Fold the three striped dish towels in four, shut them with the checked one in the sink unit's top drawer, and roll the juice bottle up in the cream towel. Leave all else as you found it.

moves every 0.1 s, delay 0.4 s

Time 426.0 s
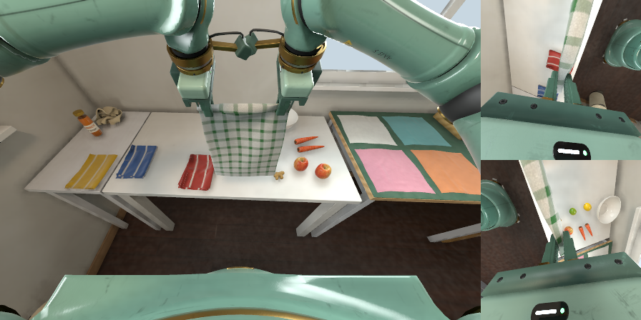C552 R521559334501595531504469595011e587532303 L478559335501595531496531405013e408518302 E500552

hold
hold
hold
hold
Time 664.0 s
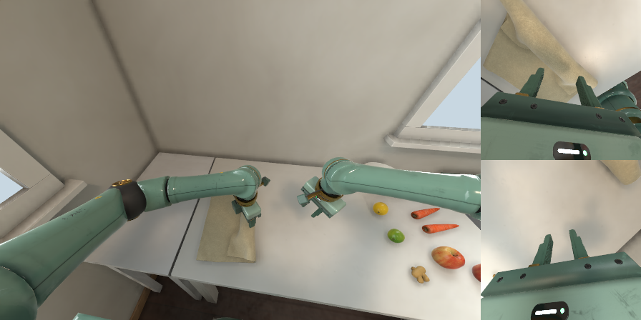C542 R558627323495599516448484584034e613550272 L504638325505600506541504409063e430581305 E508542

R520500481499516501503 L510505511499516502500
R516501483499514500500 L509507509499514501500
R512502486499512499500 L508508508500513501500
R509502488499512499500 L507509507500512500500
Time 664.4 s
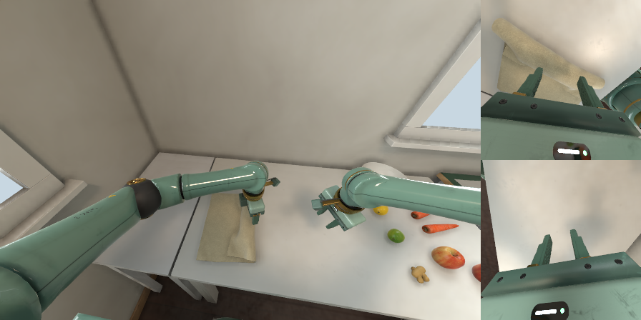C542 R567627314497599516469484594037e621549263 L509640330502600503517502402068e438581305 E508542

R508502490499511499500 L505509507499510500500
R504501494500507500500 L503505504500506500500
hold
hold
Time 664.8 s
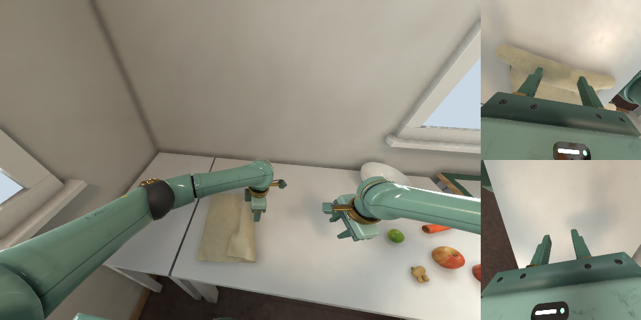C542 R574628307500599515489485598040e625548255 L513644334500600501496501400068e446580305 E508542

R500500500 L499500500
R500500500 L499501500500500500500
L498506500
L497510501
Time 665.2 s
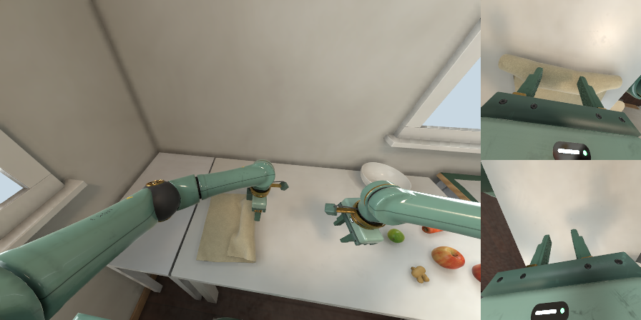C542 R575629305502599515498485599040e626548253 L514646335500600500489500401068e449581304 E508542

L496510501
L497508500
L498505500
L498502500
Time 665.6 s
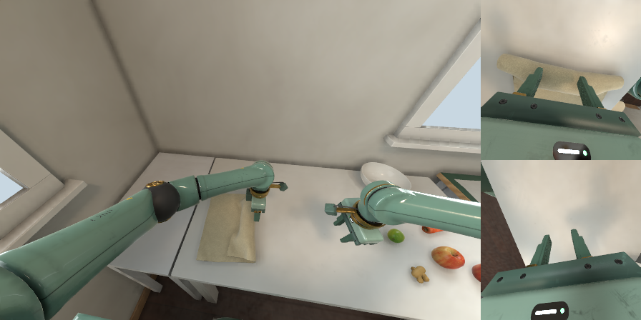C542 R576629305502599514498486599040e626548253 L514647335500600500489500401068e449581304 E508542

L497500500
L495499500
L493498500
L492498500
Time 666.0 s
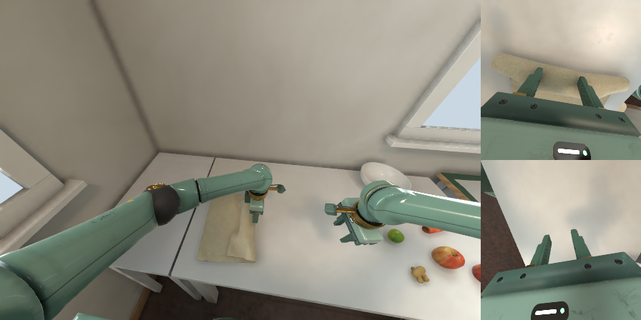C542 R576629305502599514498486599040e626548253 L513651336500600500489500401068e449583303 E508542

L492498501
L491498501
L490498501
L490499500
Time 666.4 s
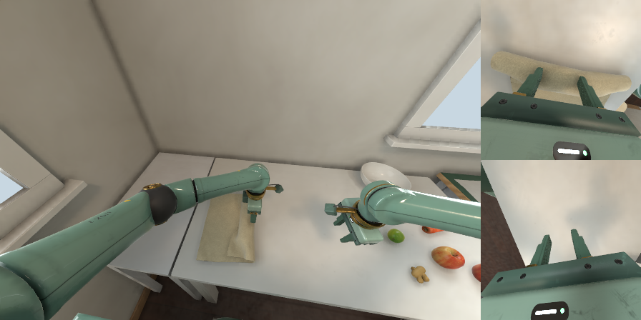C542 R575629305502599515498486599040e626548253 L510650336500600500489500401068e447583303 E508542

L490499500
L489500501
L489500501
L488500501
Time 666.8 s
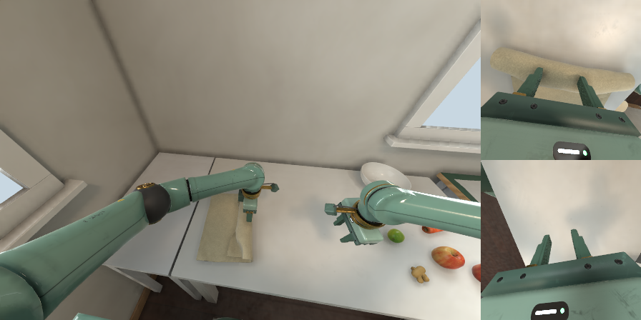C542 R575629305502599514498486599040e626548253 L507649337500600500489500401068e443583304 E508542

L488500501
L488500500
L488500500
L488500501
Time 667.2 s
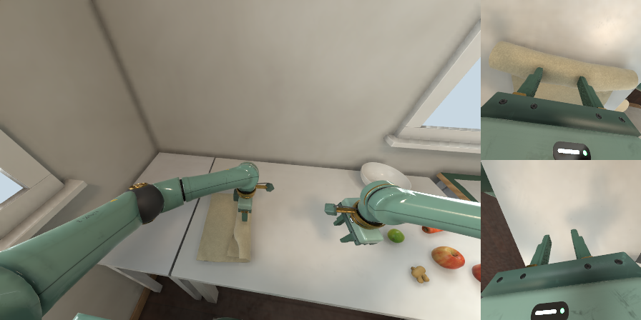C542 R575629305502599514498486599040e626548253 L502649337500600500489500401068e439583304 E508542

L487500501
L487500501
L488500501
L489500501
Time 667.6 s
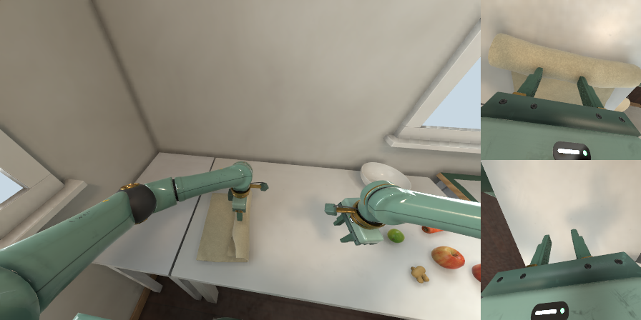C542 R575629305502599515498486599040e626548253 L497649338501600500489501401068e434583304 E508542

L489501501
L489502500
L490502501
L491502501
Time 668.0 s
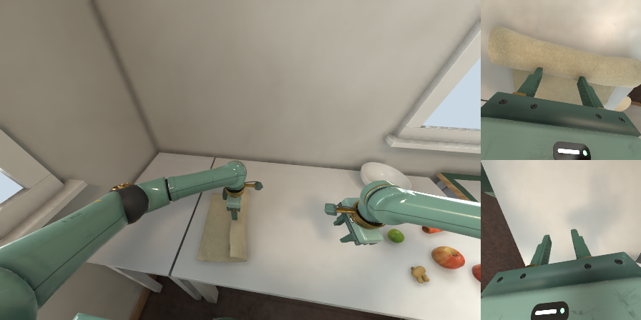C542 R576629305502599515498486599040e626548253 L493649338501600500489500401068e430583304 E508542

L492502501
L492502501
L493502500
L494502500
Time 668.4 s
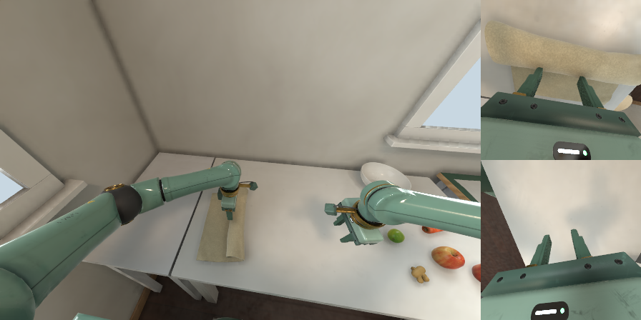C542 R576629305502599515498486599040e627548253 L488649339500600500489500401068e426583303 E508542

hold
hold
hold
hold
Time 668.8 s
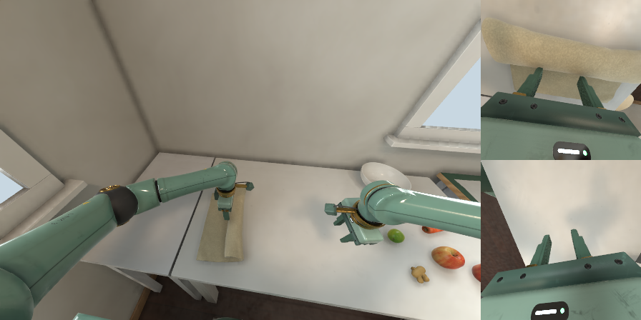C542 R576629305502599514498486599040e626548253 L485650339500600500489500401068e423583302 E508542

hold
L499496500500499500500
L498492500500498500500
L501488500
L507485499
L517487497
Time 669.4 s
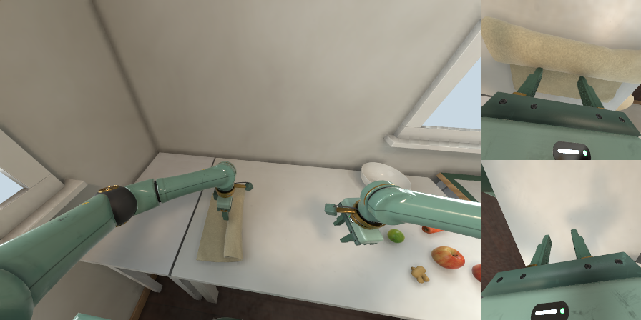C542 R576629305502599515498486599040e627548253 L484651339500600500489500401068e423583302 E508542

L526493496
L532499496
L533503496
L522508497
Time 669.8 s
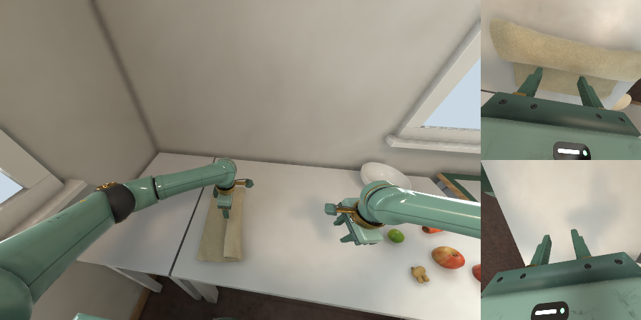C542 R576629305502599514498486599040e627548253 L485646339500600500491500400068e423581303 E508542

L509512498
L500511500
L498507500
L498504500
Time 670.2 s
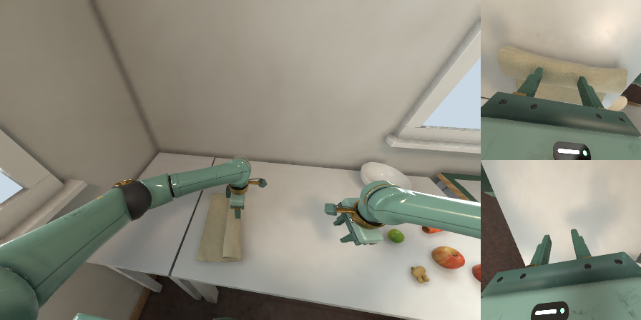C542 R576629305502599514498486599040e626548253 L496645338500600500490500400068e433581305 E508542

L499503500
L497501500
L495498500
L493497500
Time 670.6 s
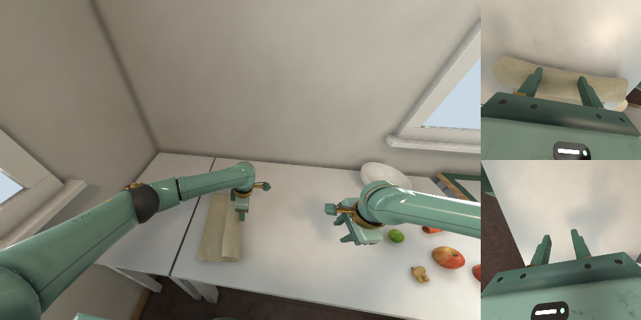C542 R576629305502599514498486599040e627548253 L500649337500600500490500400068e436583304 E508542

L493498500
L492498500
L492498500
L491498501
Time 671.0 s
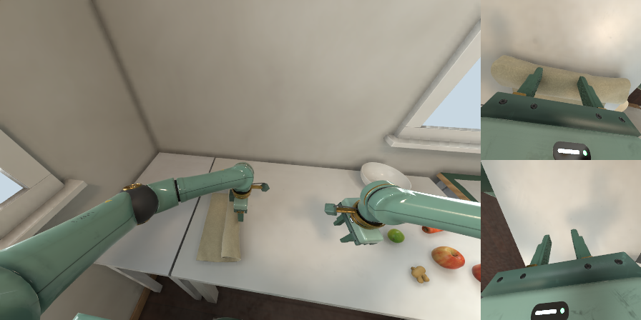C542 R575629305502599514498486599040e626548253 L499650337500600500491500400068e435583304 E508542

L490499501
L489499500
L489499500
L489499501
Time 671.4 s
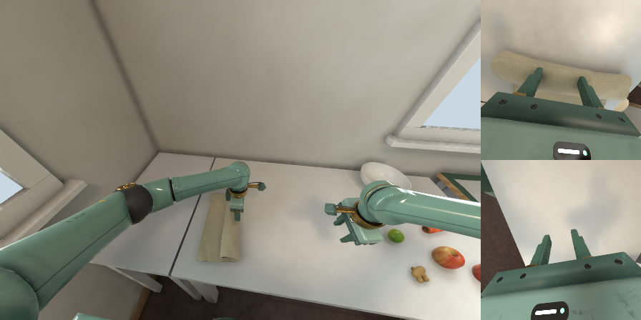C542 R576629305502599514498486599040e626548253 L495649337500600500491500400068e432583304 E508542

L488500501
L488500501
L489500501
L488500501
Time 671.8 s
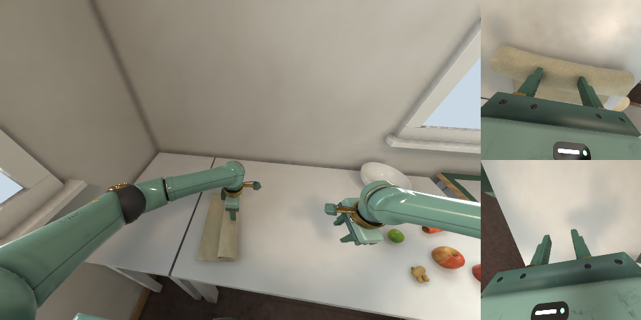C542 R576629305502599515498486599040e626548253 L491649338500600500491500400068e428583303 E508542

L488500501
L488500501
L489500500
L489500500
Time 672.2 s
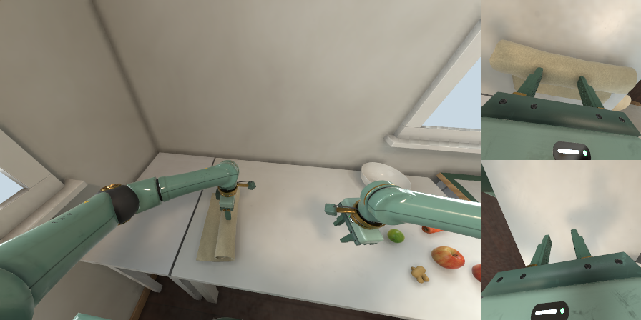C542 R576629305502599515498486599040e626548253 L486649338500600500490500400068e424583303 E508542

L488501501
L489501501
L489501501
L489502500
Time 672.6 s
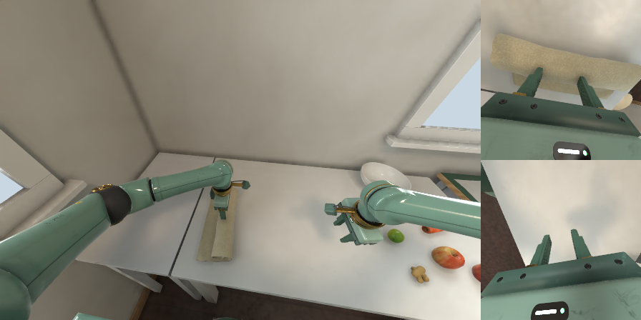C542 R576629305502599514498486599040e626548253 L481649339500600500490500400068e419582302 E508542

L490502500
L490502501
L491503501
L492503500
